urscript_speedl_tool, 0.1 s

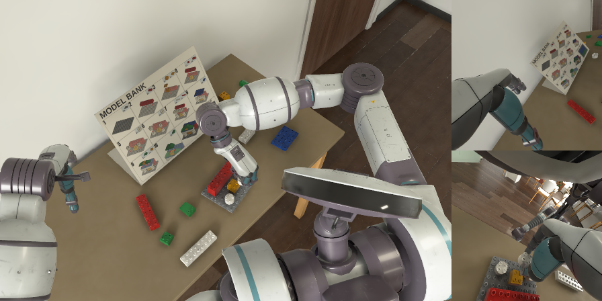R 48 1146 645, 0 100 0, 68 0 -73, 13, tips 22 35 153, 23 81 155, 9 55 78. L -398 908 501, -1 100 0, 27 0 -96, 119, tips 22 14 152, 30 -130 154, 6 -130 154. Base. Camera 1240, 0 84 55, 100 0 0

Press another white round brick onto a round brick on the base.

speedl(in_tool([-0.132, -0.018, 0.080, -0.03, 0.00, -0.58]), a=5) # right
rq_move(255) # right
set_thumb([0.000, 0.000, 0.000]) # right
set_index([0.000, 0.000, 0.000]) # right
set_middle([0.000, 0.000, 0.000]) # right
speedl(in_tool([0.000, 0.000, 0.000, 0.00, 0.00, 0.00]), a=5) # left
rq_move(0) # left
set_thumb([0.000, 0.000, 0.000]) # left
set_index([0.000, 0.000, 0.000]) # left
set_middle([0.000, 0.000, 0.000]) # left
set_base([0.000, 0.000, 0.00])
